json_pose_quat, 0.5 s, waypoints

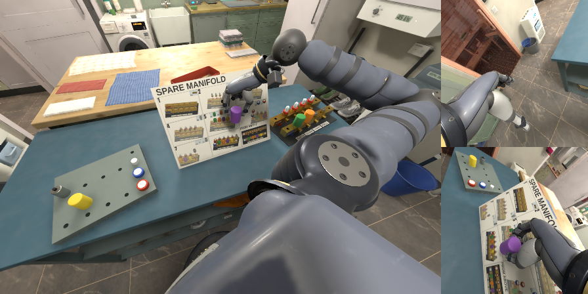R 349 -379 199, 0 0 -100, 87 48 0, 30, tips 15 24 124, 24 69 125, 6 68 125, -10 43 56, -22 42 51. L 297 558 239, 0 0 -100, -88 -48 0, 96, tips 15 12 123, 21 -106 124, 4 -106 125, -12 -107 122, -28 -104 102. Base. Head -45 52. Camera 102 -53 525, 43 -43 -79, -71 -70 0
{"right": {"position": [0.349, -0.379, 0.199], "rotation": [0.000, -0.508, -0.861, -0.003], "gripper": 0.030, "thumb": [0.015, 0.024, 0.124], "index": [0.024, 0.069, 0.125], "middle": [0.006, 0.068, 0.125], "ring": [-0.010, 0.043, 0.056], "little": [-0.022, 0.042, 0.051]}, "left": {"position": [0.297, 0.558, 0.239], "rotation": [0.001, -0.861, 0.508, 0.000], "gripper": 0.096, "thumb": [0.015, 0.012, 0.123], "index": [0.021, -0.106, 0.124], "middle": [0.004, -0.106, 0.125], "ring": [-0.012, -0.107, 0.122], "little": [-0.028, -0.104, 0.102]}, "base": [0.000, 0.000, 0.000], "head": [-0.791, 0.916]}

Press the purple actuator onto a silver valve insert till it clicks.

{"right": {"position": [0.262, -0.559, 0.193], "rotation": [0.002, -0.603, -0.797, 0.001], "gripper": 0.015, "thumb": [0.020, 0.063, 0.107], "index": [0.022, 0.048, 0.118], "middle": [0.005, 0.049, 0.116]}}
